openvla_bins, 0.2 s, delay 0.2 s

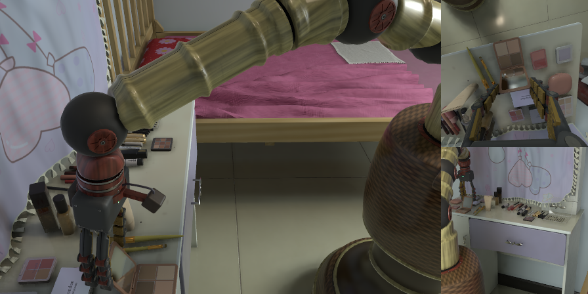R -191 191 638, -11 79 60, -16 58 -80, 75. Camera 607, 0 -80 -59

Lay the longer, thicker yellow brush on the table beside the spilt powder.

128 128 128 128 128 128 170
